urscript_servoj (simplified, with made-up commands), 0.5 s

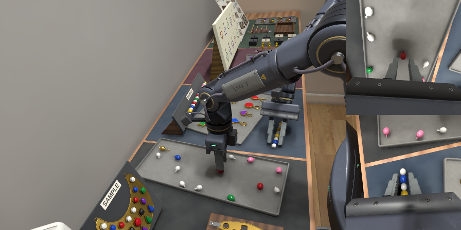R joints 28 37 53 124 -29 31 -50, 349 -13 857, -2 57 -82, 100 4 0, 23. L joints -24 28 -17 100 -14 57 24, 455 172 886, -1 0 -100, 14 -99 0, 23. Torso joints 427. Base. Camera 205 719 1440, 49 -69 -53, -85 -50 -14
right: servoj([0.4908, 0.6446, 0.9322, 2.1674, -0.4981, 0.5453, -0.8685])
right: rq_move(203)
left: servoj([-0.4107, 0.4812, -0.3041, 1.7517, -0.2421, 0.9935, 0.4175])
left: rq_move(201)
set_torso([0.427])
set_base([0.000, 0.000, 0.0000])

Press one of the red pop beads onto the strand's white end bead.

left: servoj([-0.3926, 0.5126, -0.3034, 1.7731, -0.2432, 0.9373, 0.4079])
set_base([0.000, 0.000, -0.0001])
